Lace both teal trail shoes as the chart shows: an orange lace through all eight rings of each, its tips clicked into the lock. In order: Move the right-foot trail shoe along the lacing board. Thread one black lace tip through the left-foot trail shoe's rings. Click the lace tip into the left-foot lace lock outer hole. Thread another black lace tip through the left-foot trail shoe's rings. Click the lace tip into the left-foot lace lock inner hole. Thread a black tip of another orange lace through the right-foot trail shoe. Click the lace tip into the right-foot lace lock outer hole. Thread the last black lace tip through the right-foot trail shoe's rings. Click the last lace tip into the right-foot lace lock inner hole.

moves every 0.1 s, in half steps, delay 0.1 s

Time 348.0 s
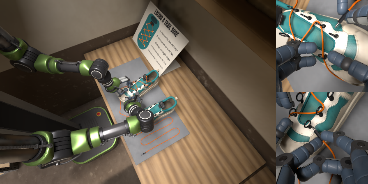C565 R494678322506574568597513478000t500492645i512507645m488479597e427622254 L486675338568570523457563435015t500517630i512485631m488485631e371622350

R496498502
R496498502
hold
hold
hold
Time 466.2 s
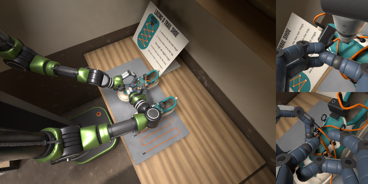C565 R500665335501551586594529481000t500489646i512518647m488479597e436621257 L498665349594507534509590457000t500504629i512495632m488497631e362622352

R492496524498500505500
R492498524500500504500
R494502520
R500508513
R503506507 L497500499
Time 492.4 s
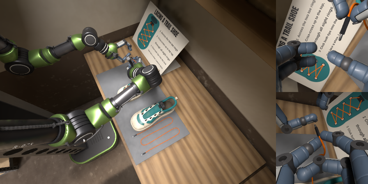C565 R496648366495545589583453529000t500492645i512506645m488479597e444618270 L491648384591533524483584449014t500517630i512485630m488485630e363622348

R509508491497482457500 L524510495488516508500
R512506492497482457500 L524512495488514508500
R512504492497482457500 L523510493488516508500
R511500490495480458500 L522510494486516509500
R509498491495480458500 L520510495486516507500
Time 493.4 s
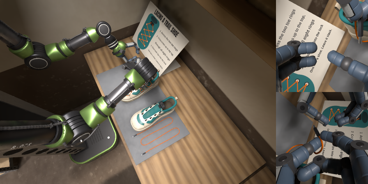C565 R500649363499552586532419550000t500492645i512506645m488479597e441619269 L501653381590544498463572441014t500517630i512485630m488485630e379622355

R507488492493478461500 L518508496486514507500
R507488492490478460500 L518510496486514507500
R507488492490478460500 L516508497487514506500
R506488495488476461500 L518508496487514506500
R506488495486476462500 L516508497486514507500
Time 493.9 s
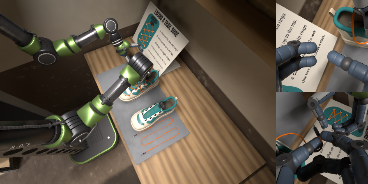C565 R503647361500558581495419558000t500492645i512506645m488479597e439619269 L506655380586548482452563438014t500517630i512485630m488485630e389620361

R505490493484476463500 L516508497486514507500
R504490494484476463500 L516506497486514507500
R504490494483476464500 L514506498486514507500
R505490496483476464500 L514506498484512508500
R505492497481476465500 L514506498484512508500
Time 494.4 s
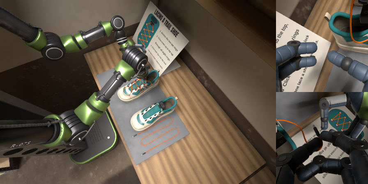C565 R504645360503566575466430563000t500492645i512506645m488479597e438619270 L509657380582549469444554437014t500517630i512485630m488485630e397617365

R505494497480476467500 L513506496484512508500
R508496498478476468500 L513506496484510508500
R508498498476476469500 L512506497485510510500
R508500498475476470500 L512504497485510510500
R505502497475476470500 L510504497485510510500
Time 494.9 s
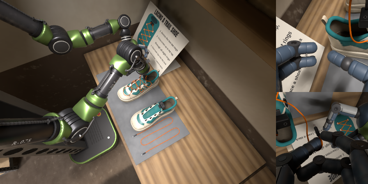C565 R506645360507576564440451564000t500492645i512506645m488479597e438619272 L512659379576549457436543436014t500517630i512485630m488485630e405613371

R512504492477480476500 L510504497483508510500
R515508484482486482500 L508502498484506512500
R521512474490492489500 L508502498484506512500
R522520467 L508502498486506513500
R519526471 L507502497485506514500
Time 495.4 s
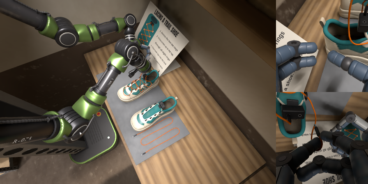C565 R509647357511583555427470561000t500492645i512506645m488479597e438619273 L514660379569549447429529436014t500517630i512485630m488485630e414607376

R514528482 L507502497486506513500
R507520492
L500498500495502504500
L497498499498500501500
hold
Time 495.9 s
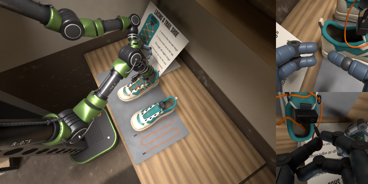C565 R512651354511583555427470561000t500492645i512506645m488479597e437619271 L515661378564550441426519436014t500517630i512485630m488485630e422600381

hold
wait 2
R501498497
L498498496
hold
hold
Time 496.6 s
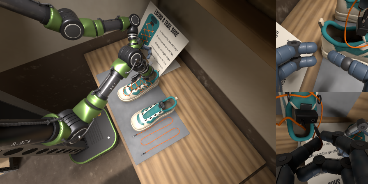C565 R512651354511583555427470561000t500492645i512506645m488479597e437619271 L515661378564550441426519436014t500517630i512485630m488485630e422601381

hold
R497502499496500502500
R497504499494500505500
R498506501490500507500
R497506499490500507500
R497504499
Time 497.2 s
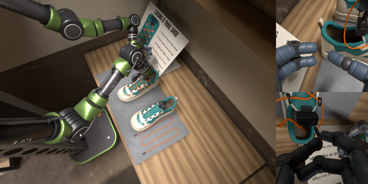C565 R512652354509585552428470562000t500492645i512506645m488479597e438619272 L515661378564549441426519436014t500517630i512485630m488485630e422601381

hold
R497500499498500501500
hold
hold
hold
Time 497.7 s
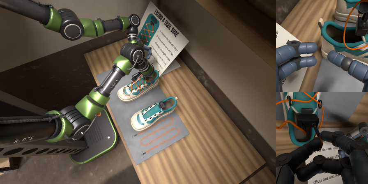C565 R512653354508587549428471563000t500492645i512506645m488479597e439618274 L515661378564549441426519436014t500517630i512485630m488485630e422601381

hold
R499500498
R499502498
R499504498
R499504498
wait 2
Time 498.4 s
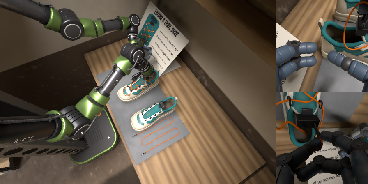C565 R512653354508587549428471563000t500492645i512506645m488479597e439618274 L515661378564549441426519436014t500517630i512485630m488485630e422601381

hold
R495500498501500488500
R493500499500500478500
R490500498500500467500
R490500498499500465500
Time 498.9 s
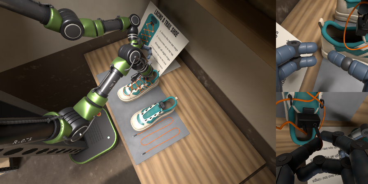C565 R511653354516586549425478563000t500492645i512506645m488479597e436619271 L515661378564549441426519436014t500517630i512485630m488485630e422601381

R492500497501500464500
R493502499501500464500
R493502499501500464500
R493502499499500465500i500498499
R493502499500500467500i500497498
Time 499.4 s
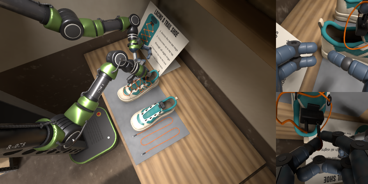C565 R511654354536580549422496563000t500492645i512506645m488479597e431621267 L515661378564549441426519436014t500517630i512485630m488485630e422601381

R493504499500502467500i500496498
R492504497501500464500i500496498
R493504499501500464500i500495498
R492504497501500464500
R493504499501500466500
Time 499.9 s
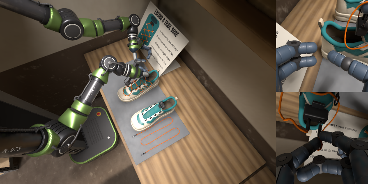C565 R510654354557567548425518563000t500491645i512504644m488479597e426622261 L515661378564549441426519436014t500517630i512485630m488485630e422600381

R493504499499500465500
R495504498499500465500
R495504498499500465500i500497499
R495504498501500466500
Ri500498499
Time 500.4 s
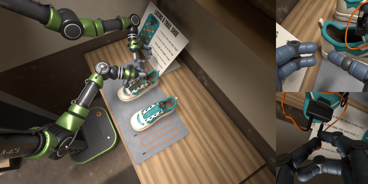C565 R509654354571551548431537563000t500490646i512504644m488479597e424622259 L515661378564549441426519436014t500517630i512485630m488485630e422600381

R497502499501500488500
Ri500499500
hold
Ri500499500
hold
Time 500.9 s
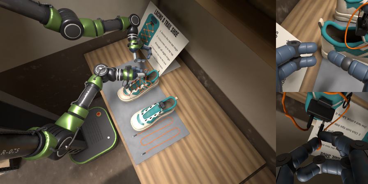C565 R509654354574547549433540563000t500490646i512504644m488479597e424622259 L515661378564549441426519436014t500517630i512485630m488485630e422600381

hold
R499502498
R499504498
R499508498i500499500
R501508497i500500499
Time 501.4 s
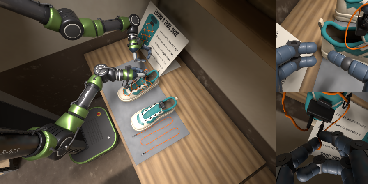C565 R509655354574547549433540563000t500490646i512504644m488479597e424622259 L515661378564549441426519436014t500517630i512485630m488485630e422600381

R501510497
R501510497
R499510498i500500501
R499512498t500504499i500499501
R499512498t500506498i500497500
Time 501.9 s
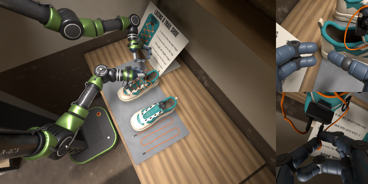C565 R509656354574546549434540563000t500490646i512505644m488479597e424622259 L515661378564549441426519436014t500517630i512485630m488485630e422600381

R500512496t500507498i500497500
R500512496t500508497 L499498498
hold
Rt500507497i500496499
hold
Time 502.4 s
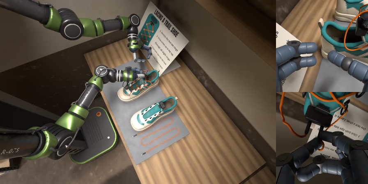C565 R509657354574546549433540563000t500492645i512505645m488479597e424622259 L515661378564549441426519436014t500517630i512485630m488485630e422600381

hold
R501502497
R501498497
R501496497
R501494497
R499492498t500499500i500500499
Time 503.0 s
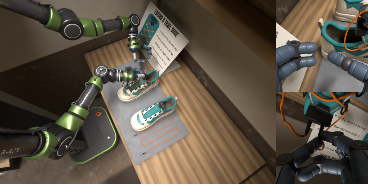C565 R509657354574547549433540563000t500493645i512505645m488479597e424622259 L515661378564549441426519436014t500517630i512485630m488485630e422600381

R499490498i500500499
R499490498i500500499
hold
hold
Rt500501500i500500499
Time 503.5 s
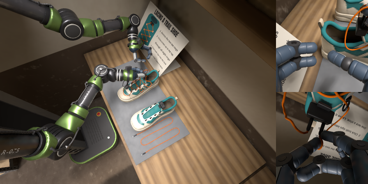C565 R509655354574547548433540563000t500492645i512507645m488479597e424622259 L515661378564549441426519436014t500517630i512485630m488485630e422601381

hold
Rt500497499i500503499
hold
Ri500504500
Rt500495501i500506502
Rt500494501i500506502
Rt500494501i500506502
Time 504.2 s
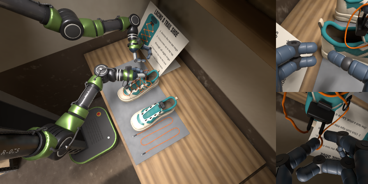C565 R509655354574547548433540563000t500487645i512512645m488479597e424622259 L515661378564549441426519436014t500517630i512485630m488485630e422601381

Rt500494500i500504501
Ri500503501
Rt500497500
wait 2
R494494496
R490490494
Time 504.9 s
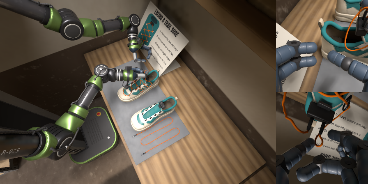C565 R509655354574547548433540563001t500480645i512518647m488479597e424622259 L515661378564549441426519436014t500517630i512485630m488485630e422601381

R487488491
R484488490
R481484487
R480482485
R479478484
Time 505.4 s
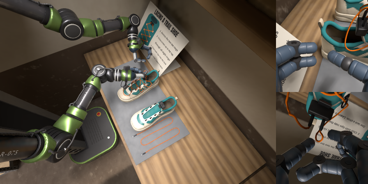C565 R506653353574547549433540563001t500480645i512518647m488479597e423622257 L515661378564549441426519436014t500517630i512485630m488485630e422601381

R476476483
R474470484
R472466483
R471460481
R471458481
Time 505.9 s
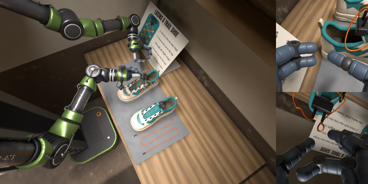C565 R501647349574547548433540563001t500480645i512518647m488479597e420622251 L515661378564549441426519436014t500517630i512485630m488485630e422600381

R478468486
R489482490
hold
hold
hold
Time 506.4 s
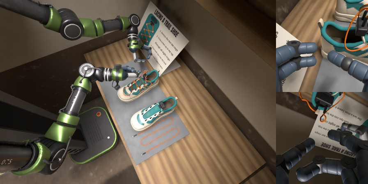C565 R498642347574547548433540563001t500480645i512518647m488479597e420622248 L515661378564549441426519436014t500517630i512485630m488485630e422600381

R496496495512504507500 L494496496503498496500
R494494492525506515500 L488492493506496495500
R491494486537510522500 L480488492508494494500
R490494485538510524500 L477486489508492494500
R490494485539512526500 L475484490508492494500
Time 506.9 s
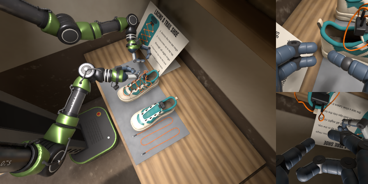C565 R497641346572546552433524570001t500480645i512518647m488479597e419622247 L513660377566550444428523435014t500517630i512485630m488485630e418604378

R491492486538512524500 L474484488507490497500
R492494488537514526500 L472482487505488497500
R490494489536514525500 L471482485504488500500
R490494489537514526500 L468480484503488501500
R489492487536514525500 L468478484504488503500
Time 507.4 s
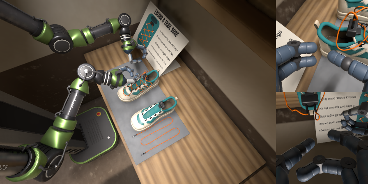C565 R495640344569543558439491579001t500480645i512518647m488479597e418622244 L508656375571551452434528430014t500517630i512485630m488485630e406613371

R491492486537514526500 L468480484502488504500
R491492486535516527500 L469480486502488504500
R491492486535516527500 L469482486500488504500
R489494487535516526500 L472480487500488504500
R489494487535518526500 L472482487501488506500
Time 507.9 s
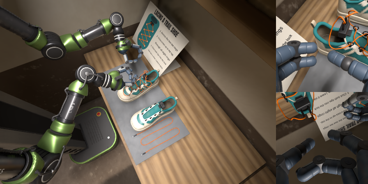C565 R494639341567541562453459578001t500480645i512518647m488479597e417622241 L502652373574554460440527425014t500517630i512485630m488485630e397617366

R489492487534518528500 L472482487501488506500
R491492486532518529500 L469482486499490507500
R489492487532518529500 L469480486498490505500
R489494487531520527500 L471480485496490506500
R489492487532520529500 L472480487498488505500
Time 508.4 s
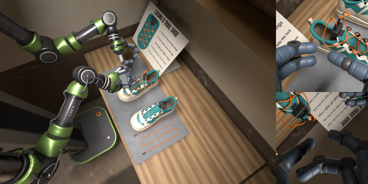C565 R492637339567539563474433570001t500480645i512518647m488479597e415621239 L496649370574558466445524420014t500517630i512485630m488485630e390620361

R489492487532520529500 L472482487497488508500
R489492487530520530500 L472482489497488508500
R489492487530520530500 L472482489497490508500
R491492486528522531500 L472482489496490506500
R489492487528522531500 L472482487496490506500
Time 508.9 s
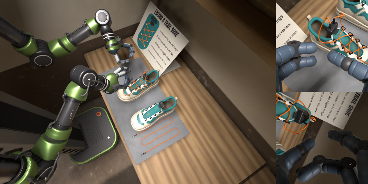C565 R490636336569540561504415552001t500480645i512518647m488479597e413621237 L489645368573562471451519415014t500517630i512485630m488485630e383621357

R489492487526522532500 L472482487496490506500
R489490487526522532500 L474482488497490508500
R489492487526522532500 L474484488497490508500
R489490487526522532500 L474484488497490508500
R489492487525522533500 L472484489496490506500
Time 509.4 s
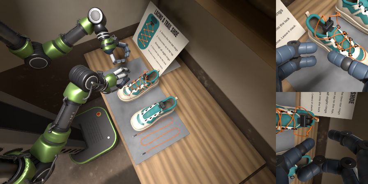C565 R488634333568545557532411532001t500480645i512518647m488479597e412621237 L484641365572565476457514411014t500517630i512485630m488485630e378622354

R489490487525522533500 L472482489496490506500
R489490487523524533500 L472482489495490507500
R489490487523524533500 L474482488495490509500
R491490486521524534500 L474482488495490509500
R491492486521522534500 L474484488497490508500
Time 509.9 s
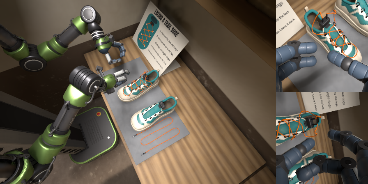C565 R486633330566552554557418509001t500480645i512518647m488479597e410621238 L478638363570568479463509407014t500517630i512485630m488485630e373622352

R490492485521522534500 L472484489496490506500
R489490486522522536500 L474484488495490507500
R489490486520522537500 L474482488495492507500
R489490486520522537500 L474484488495492509500
R491490486518522538500 L475482490495492509500
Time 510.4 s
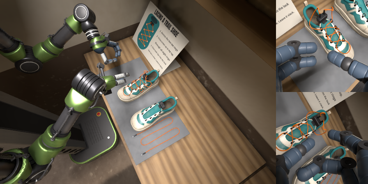C565 R484631328561560552575434489001t500480645i512518647m488479597e409621239 L474635361568571481469504405014t500517630i512485630m488485630e370622350

R491490486518522538500 L475484490495490509500
R490490485516520539500 L472484489495490507500
R489490486516520539500 L472484489495490507500
R488490484516518539500 L472482489495490507500
R489490486515518540500 L474482488495492509500
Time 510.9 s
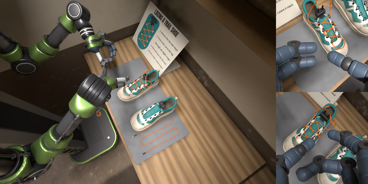C565 R482629325549570552587463468001t500480645i512518647m488479597e408621243 L468631359564575484477499403014t500517630i512485630m488485630e366622348

R490490485515518540500 L474484488495492509500
R490490485514516542500 L475484490495492509500
R490490485514516542500 L475484490495490507500
R490490483514514542500 L475484490495490507500
R490490485513512540500 L475486490495492507500
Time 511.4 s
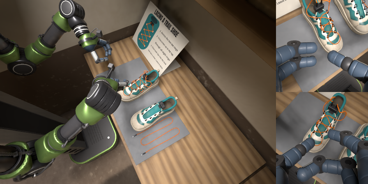C565 R480628322534577554589492456001t500480645i512518647m488479597e409621245 L463628357561578485483494402014t500517630i512485630m488485630e364622347

R492492488509508529500 L482488491496494506500
R497496493
hold
hold
L498500501
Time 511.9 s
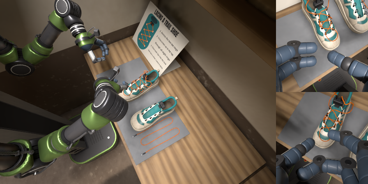C565 R479627320524579556587508452001t500480645i512518647m488479597e410622247 L461627356559580485486492401014t500517630i512485630m488485630e362622346

B500499500
B500493499
B500482499
B500468499
B500455498
B500445497
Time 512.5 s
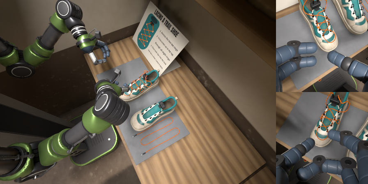C565 R482627313525579556587507451001t500480645i512518647m488479597e415622237 L464627349559579485486491401014t500517630i512485630m488485630e367622336

B499439497
B499436498
B499437498
B500441497
B500449497
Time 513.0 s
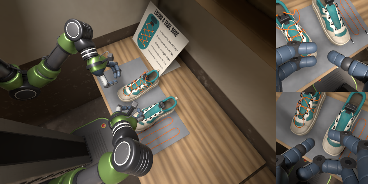C565 R497627282525579556587508451001t500480645i512518647m488479597e429622208 L480627319558580485485492401014t500517630i512485630m488485630e382622308

B500459498
B499471499
B500484499
L492498506499500498500
hold
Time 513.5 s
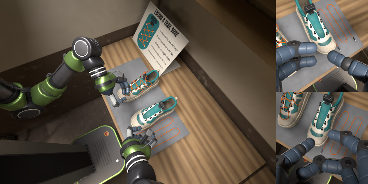C565 R505627267525579556586508450001t500480645i512518647m488479597e435622196 L488627303558580485485492401014t500517630i512485630m488485630e388622296

hold
L499500498
hold
hold
hold
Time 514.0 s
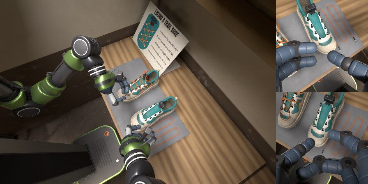C565 R504627268525579556586508450001t500480645i512518647m488479597e435622197 L487627305559579484485492402014t500517630i512485630m488485630e388622296

hold
hold
R504512500 L499516489496490511500
R512526497501498502500 L501534475494478520500
R517538494504498503500 L503548461492470528500
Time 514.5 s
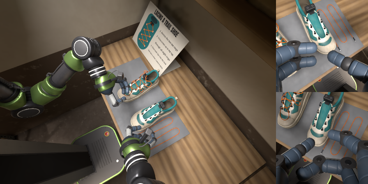C565 R505627268525579556586508450001t500480645i512518647m488479597e435622197 L487627304558580484486491401014t500517630i512485630m488485630e388622296

R519542493504498505500 L504552458491466531500
R517542494 L502554459491466531500
R517542494504498503500 L502556459490466529500
R517540494504498503500 L502556459492466528500
R517540494504498503500 L502556459491464527500
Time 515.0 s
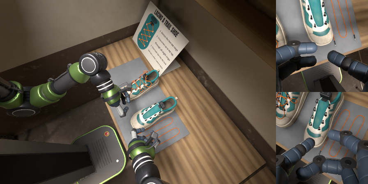C565 R509637267522578558587512452001t500480645i512518647m488479597e435622198 L488640295540591491515484402014t500517630i512485630m488485630e385622297

R517540494504500503500 L504556458492464526500
R517542494505500502500 L504558458492462526500
R517542494506500504500 L503560456493462523500
R519540493506498504500 L503562456493460521500
R520540495 L502564454492460520500
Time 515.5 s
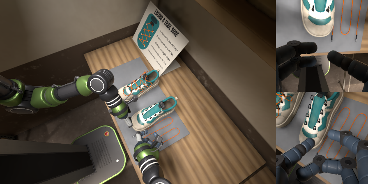C565 R513646266520576562587516453001t500480645i512518647m488479597e437622199 L489653286523597495544485412014t500517630i512485630m488485630e385622300

R518540496504498503500 L504566454492460520500
R518542496506500504500 L503568452491458518500
R517540494506500504500 L503568452492458515500
R517540494506500504500 L503572450491456513500
R515540495505500502500 L503574450490458511500
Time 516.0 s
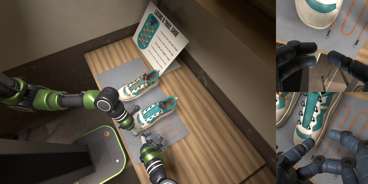C565 R518655265517574565587520454001t500480645i512518647m488479597e440622200 L490668276510599494571488430014t500517630i512485630m488485630e386622302

R513544496506500504500 L501578455489456510500
R513544496506500504500 L501578464488456508500
R509544496506498504500 L500578478487456506500
R505540497506498504500 L499574489488458503500
R502530499 L498552496492470502500
